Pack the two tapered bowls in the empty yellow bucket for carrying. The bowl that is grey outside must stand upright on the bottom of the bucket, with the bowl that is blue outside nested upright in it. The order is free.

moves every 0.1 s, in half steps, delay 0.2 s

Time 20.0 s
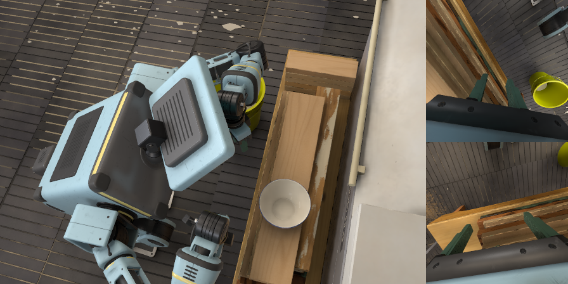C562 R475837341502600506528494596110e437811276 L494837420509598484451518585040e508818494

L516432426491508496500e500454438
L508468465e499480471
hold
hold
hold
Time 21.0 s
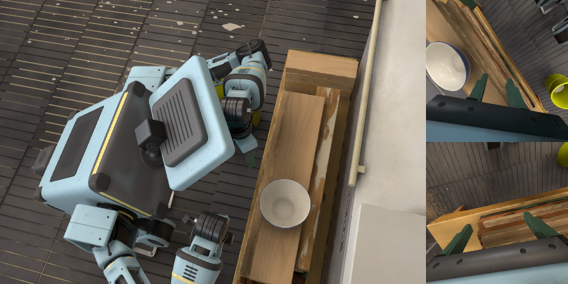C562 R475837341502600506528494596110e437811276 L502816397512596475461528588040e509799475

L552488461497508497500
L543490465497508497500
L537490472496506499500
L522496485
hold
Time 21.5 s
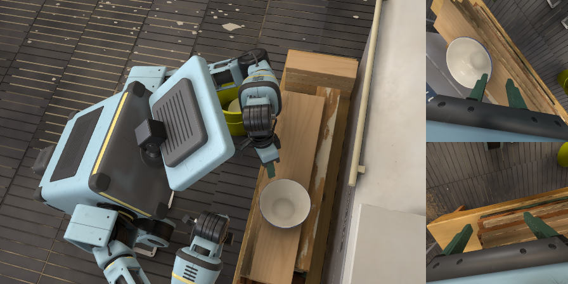C562 R475837341502600506528494596110e437811276 L516813386510595471469531590040e509799467

hold
hold
L502520492500500500496
L503540486500500500492
L506550483
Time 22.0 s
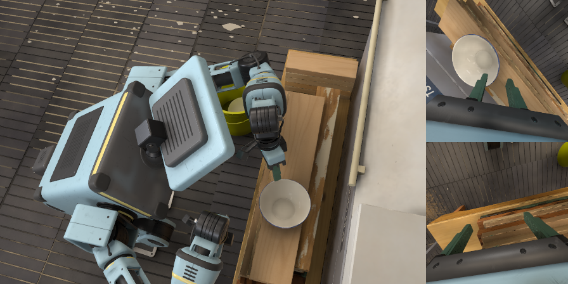C562 R475837341502600506528494596110e437811276 L518813385510595470469531590040e510800467

L506548485500500500496e506520501
L503538488
L502526492
L501514496
L500504498
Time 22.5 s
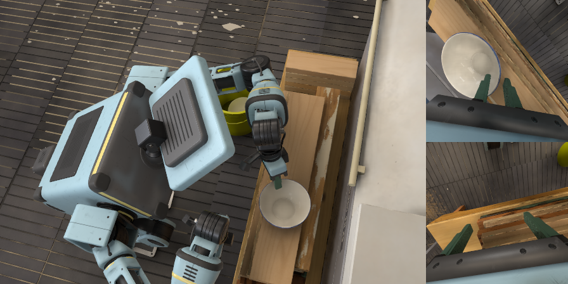C562 R475837341502600506528494596110e437811276 L519825381510595471469531590028e511806466

hold
L500500500498500500472
hold
hold
hold
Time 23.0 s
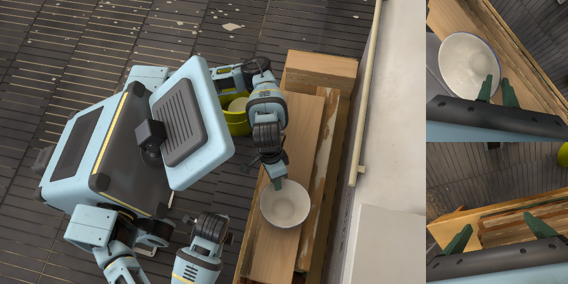C562 R475837341502600506528494596110e437811276 L520826381510595470469532590007e511806466

hold
hold
L500472502
L498450508500502500500
L492446533499504498500
L487460565499506498500
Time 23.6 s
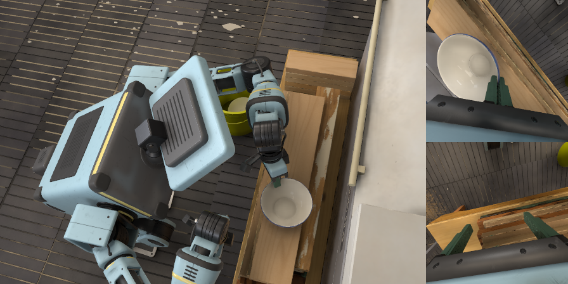C562 R475837341502600506528494596110e437811276 L519821382510595471469531590004e510804466

L486478587498508500500
L482494594500508500500
L480502600500508500500e489514592
L480504602500510500500e483518599
L479504606498510501500e477522599
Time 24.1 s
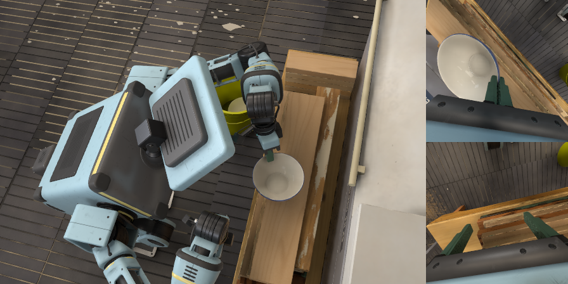C562 R475837341502600506528494596110e437811276 L515816404508595470476531592004e509805485

L479504608498510501500e468522599
L478506612500508500500
L477512614500508500500
L476520618
L476528618500504502500
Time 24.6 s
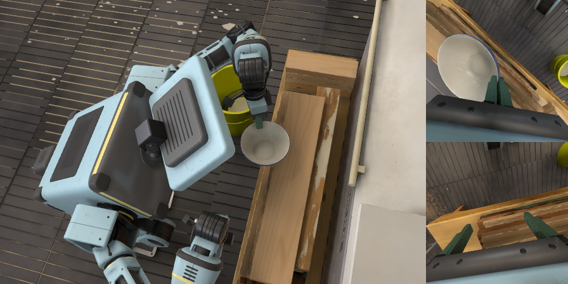C562 R475837341502600506528494596110e437811276 L508818433506595469484531594004e499811512

L474536617500500502500
L475546615498496500500
L475556613498492500500
L476566611500490502500
L477574608500486502500
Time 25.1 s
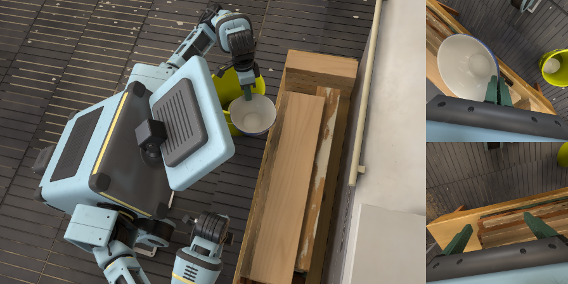C562 R475837341502600506528494596110e437811276 L501830465506595469483531593004e469818540

L478580602498484500500e327482545
L477586597498482500500
L478590593498478500500
L479596590500476500500e382482495
L480600586500474500500e406494490
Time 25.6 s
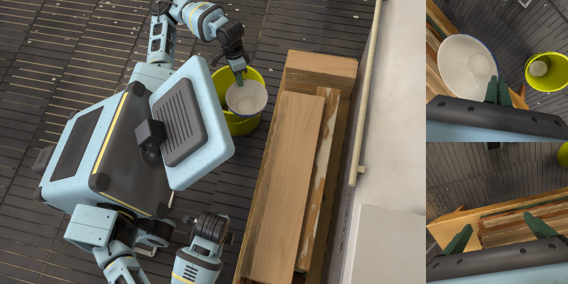C562 R475837341502600506528494596110e437811276 L494853492511595471468531589004e426814550

L483602580498474500500e425494488
L483602580498474500500e441494488
L481602582498474500500e455500489
L481602582498474500500e469506493
L481600580500472500500e484510496
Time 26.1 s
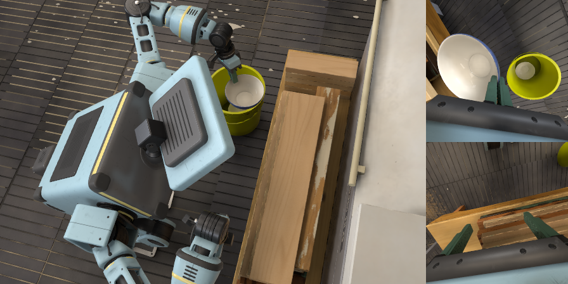C562 R475837341502600506528494596110e437811276 L489882516518595474447531579004e407812547

L481600582500468500500e492516498
L479594579498464500500e490516500
L476586575498462500500e490520500
L474572566500460500500e494520499
L476556556500462500500
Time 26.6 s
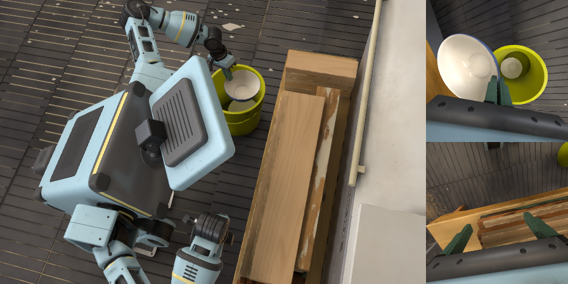C562 R475837341502600506528494596110e437811276 L483907536524595480427531561004e404815547

L479542544499466498500
L483534537499472498500
L484530533500476500500
L487524528500480500500
L492512515500488498500
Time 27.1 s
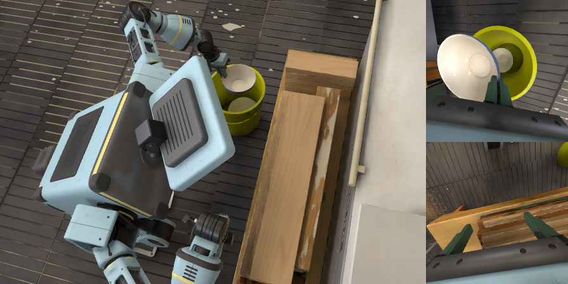C562 R475837341502600506528494596110e437811276 L477921549529595488412531535004e403819547

hold
hold
L500498498499500498500
hold
L502506500500500502500e506510501
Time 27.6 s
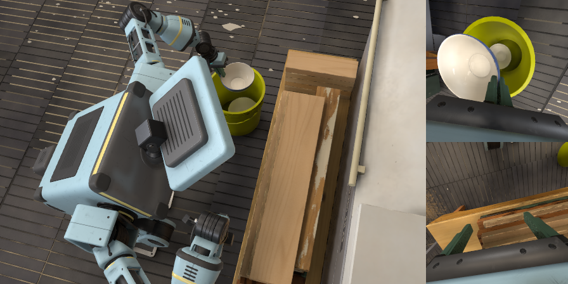C562 R475837341502600506528494596110e437811276 L475924552530595491409531529004e404819547

L504522501503500507500e525508508
L506540501505500514500e548508513
L505552503508500518500e574514516
L506564501508500520500
L506576501508500520500e619514510
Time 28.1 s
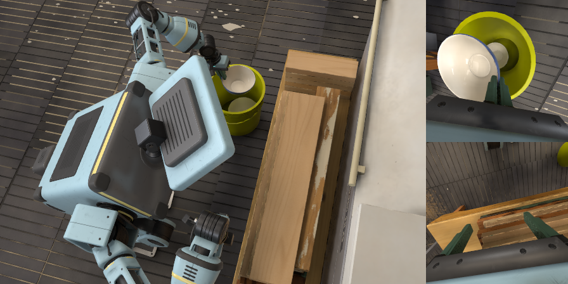C562 R475837341502600506528494596110e437811276 L476932552520598494407520529004e414822550

L506582501506500518500e644510499
L504582499505500512500e643518486
L500576498503500507500
L501566496
L502560499
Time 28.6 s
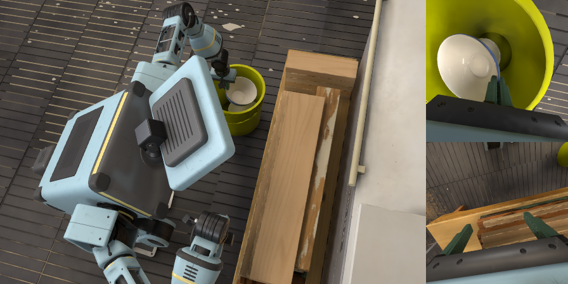C562 R475837341502600506528494596110e437811276 L477954552505600499405505529004e449827548

L502554499
L500550498499500498500
L499546496
L499546498497500495500
L499544498497500495500
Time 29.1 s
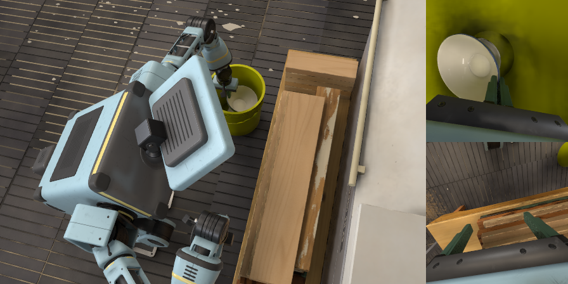C562 R475837341502600506528494596110e437811276 L478969552505600499405505530004e461840542

L498540500497500495500
L501536496
L500528498499498496500
L502522499
L500512500499500498500
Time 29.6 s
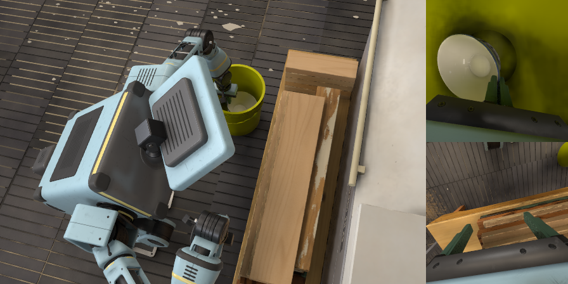C562 R475837341502600506528494596110e437811276 L478980552508600498405509530004e458852540

hold
hold
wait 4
L502496499
hold
hold
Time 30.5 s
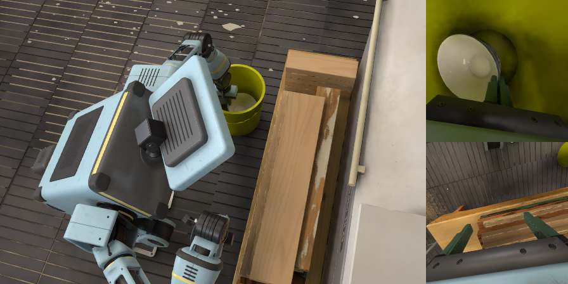C562 R475837341502600506528494596110e437811276 L478982552509600497405509530004e457854539

hold
L502498499500500498508
L508498500
L510500500e496506501
L506502499498500500508e494508501
L502502499e494506501
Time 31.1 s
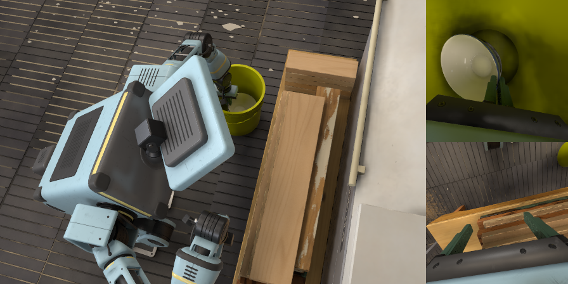C562 R475837341502600506528494596110e437811276 L479982552509600497405509530006e457854539

L502504499e496508499
L500508500e497510497
L500510500500500498508e492516498
L502510500e495516497
L500510498500500500508e495516497
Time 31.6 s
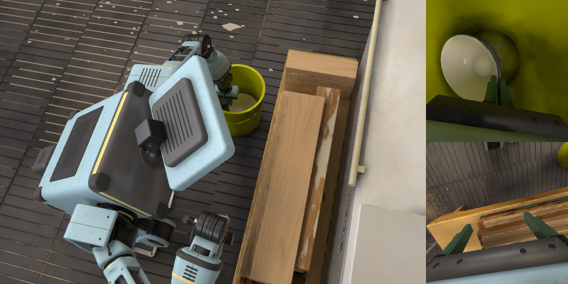C562 R475837341502600506528494596110e437811276 L480983552509600497405510530005e455857539

L502510499e493516496
L502512500e493516494
L502512499e495518495
L504512499e497516493
L502496500e504496501
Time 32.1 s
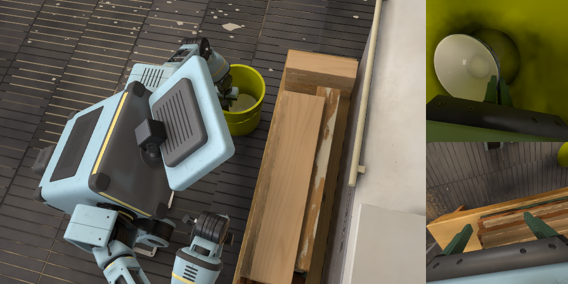C562 R475837341502600506528494596110e437811276 L479986552509600497405510530005e453860537

L504490499500500498508e509490504
L502494499500500500508e503496503
L500502498500500500508
hold
L502500500
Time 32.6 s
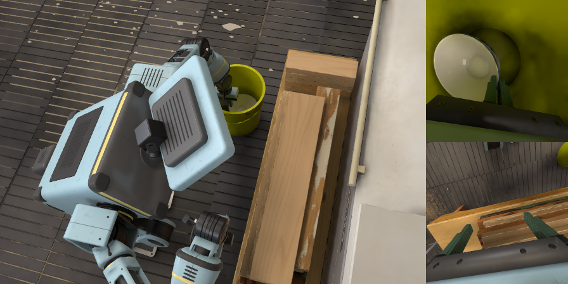C562 R475837341502600506528494596110e437811276 L480986552509600497405510530005e454860538

L504494499500498502504
L504478499
L504470499500500500500
L508476500
L511484498
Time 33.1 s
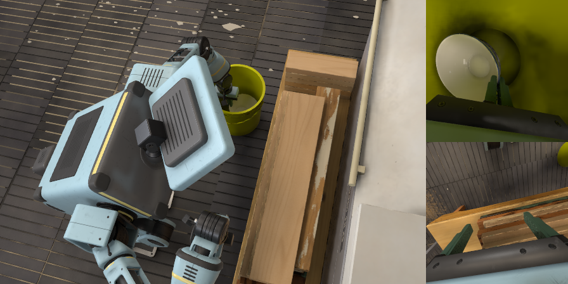C562 R475837341502600506528494596110e437811276 L480984552509600497405510529004e454857539

hold
hold
L502498500500500498508
hold
L500500498
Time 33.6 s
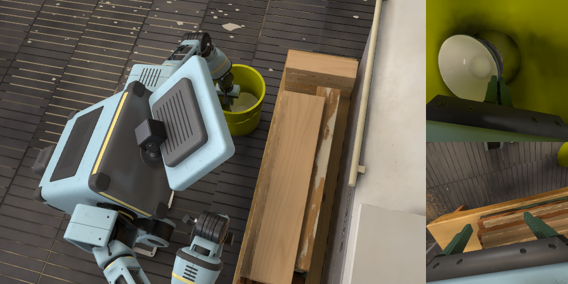C562 R475837341502600506528494596110e437811276 L481981552509600497405509530004e456854540

hold
L500502498
L500504500
L500508500
L500508500
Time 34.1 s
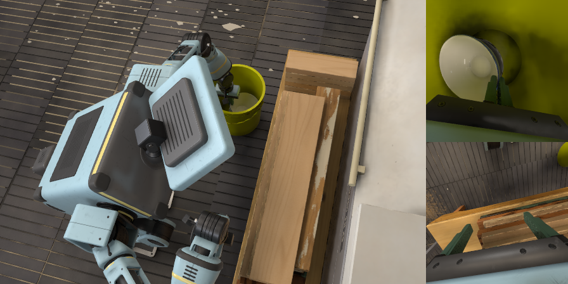C562 R475837341502600506528494596110e437811276 L481982552509600497405510530004e456855539

L500508498
L502510499
L502512499
L502512500
L504512501
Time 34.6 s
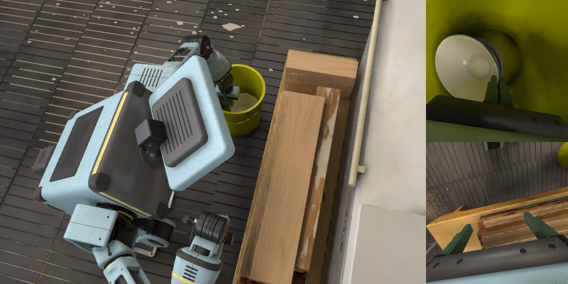C562 R475837341502600506528494596110e437811276 L481985552509600497405510530005e455858538

L504512499
L504512499500500500508
L504510499
L504512499
L504512499
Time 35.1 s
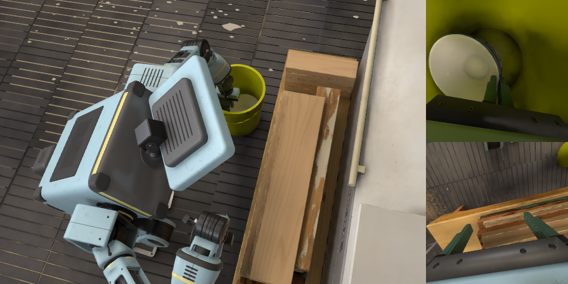C562 R475837341502600506528494596110e437811276 L481988552509600497405510530007e454862536

L504510499500500500508
L505512497
L505512497
L507512497
L500498500500500498508
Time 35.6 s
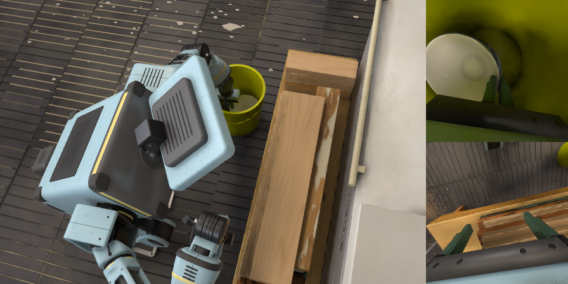C562 R475837341502600506528494596110e437811276 L481990552509600497405510530008e453865535

hold
hold
L500500500500500502508
hold
hold
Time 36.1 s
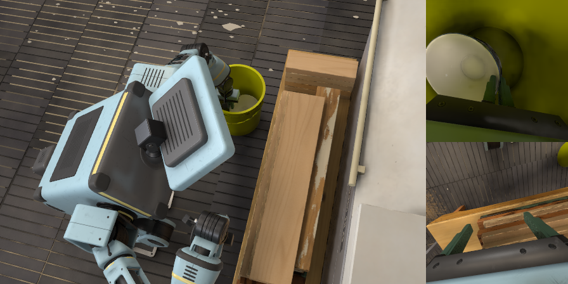C562 R475837341502600506528494596110e437811276 L481990552510599497405511530008e453865535

L498502500500500502516
hold
hold
hold
L502490500502500500500
